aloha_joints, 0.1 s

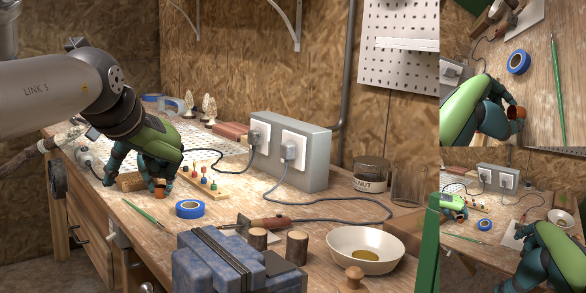R joints 60 40 -84 121 58 -44 52, 376 42 933, -33 39 -86, 76 65 0, 61, tips 15 -5 124, 15 98 126, 6 44 74, -10 40 66, -22 39 60. L joints -40 41 7 128 20 -48 7, 315 359 782, 5 20 -98, -97 26 0, 12, tips 15 -26 124, 15 -63 125, 7 -44 69, -10 -40 61, -21 -39 55. Camera 583 -591 1162, -13 95 -27, 99 14 1
[-0.704, 0.719, 0.126, 2.226, 0.341, -0.838, 0.124, 0.13, 0.015, -0.026, 0.124, 0.015, -0.063, 0.125, 0.007, -0.044, 0.069, -0.010, -0.040, 0.061, -0.021, -0.039, 0.055, 1.039, 0.692, -1.458, 2.110, 1.011, -0.767, 0.906, 0.63, 0.015, -0.005, 0.124, 0.015, 0.098, 0.126, 0.006, 0.044, 0.074, -0.010, 0.040, 0.066, -0.022, 0.039, 0.060]

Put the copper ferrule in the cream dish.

[-0.705, 0.724, 0.132, 2.235, 0.347, -0.846, 0.127, 0.00, 0.016, -0.038, 0.122, 0.017, -0.052, 0.122, 0.007, -0.044, 0.066, -0.010, -0.041, 0.058, -0.021, -0.040, 0.053, 1.039, 0.692, -1.458, 2.110, 1.011, -0.767, 0.906, 0.63, 0.015, -0.005, 0.124, 0.015, 0.098, 0.126, 0.006, 0.044, 0.074, -0.010, 0.041, 0.065, -0.021, 0.040, 0.059]
